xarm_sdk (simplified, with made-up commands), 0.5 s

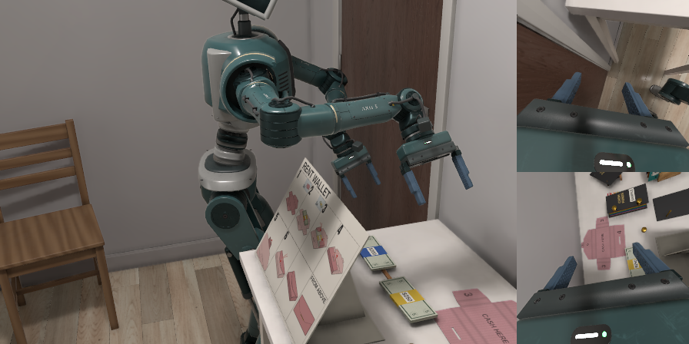R 443 -553 284, 28 -60 -75, -95 -26 -16, 102. L 372 -49 57, 43 -31 -85, -90 -26 -36, 75. Base. Camera 66 -1637 828, -1 92 -40, 100 -1 -6
right.set_servo_cartesian([443.1, -553.3, 283.8, -168.3, -40.0, -82.5])
right.set_gripper_position(789)
left.set_servo_cartesian([372.2, -49.2, 57.4, -157.3, -22.7, -83.3])
left.set_gripper_position(581)
base.move(0.0, 0.0, 0.0)

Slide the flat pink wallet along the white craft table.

right.set_servo_cartesian([492.9, -571.5, 180.8, -173.4, -38.8, -82.5])
right.set_gripper_position(731)
left.set_servo_cartesian([371.9, -48.9, 57.2, -157.3, -22.7, -83.2])
left.set_gripper_position(372)
